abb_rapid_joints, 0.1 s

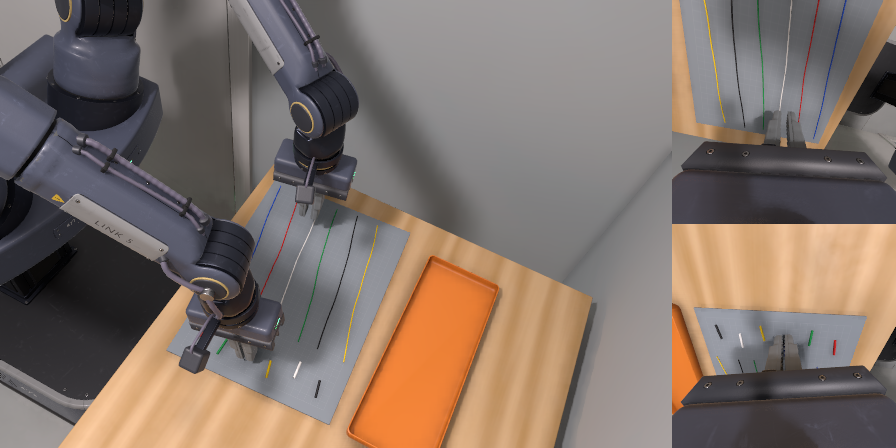R joints -17 43 -13 90 -15 44 98, 545 -147 27, 13 2 -99, -98 -17 -13, 3. L joints -28 44 -17 85 -9 57 121, 517 92 57, -1 0 -100, -98 -19 1, 8. Torso joints 437. Camera 727 -436 818, -17 56 -81, 89 44 11
T_ROB_R: MoveAbsJ [-17.4,42.8,-13.2,90.0,-15.3,43.8,97.8], vmax, fine, tool0;
T_ROB_R: g_MoveTo 2.8;
T_ROB_L: MoveAbsJ [-27.7,44.4,-17.2,85.5,-8.9,57.1,120.7], vmax, fine, tool0;
T_ROB_L: g_MoveTo 7.6;
Set_torso [436.5];

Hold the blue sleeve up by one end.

T_ROB_R: MoveAbsJ [-19.2,37.8,-14.8,98.3,-17.5,31.3,99.5], vmax, fine, tool0;
T_ROB_R: g_MoveTo 5.3;
T_ROB_L: MoveAbsJ [-28.0,44.8,-17.1,85.1,-8.8,57.2,121.0], vmax, fine, tool0;
T_ROB_L: g_MoveTo 8.8;
